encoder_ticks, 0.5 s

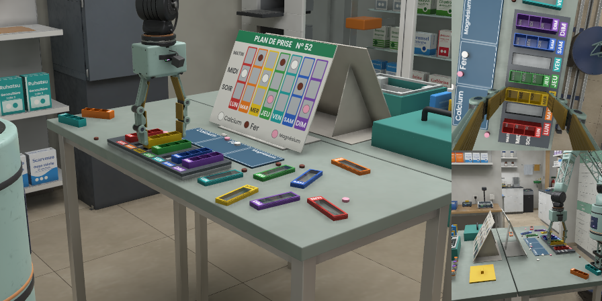R joints -29 49 110 0 21 119, 671 354 57, 0 0 -100, -100 0 0, 105. Torso joints 262. Base. Camera -242 -1112 546, 58 76 -30, 79 -61 -1
1719,2611,3295,2048,2287,3402,105,262,0,0,2048

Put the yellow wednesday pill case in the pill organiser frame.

1719,2620,3295,2048,2277,3401,96,262,0,0,2048
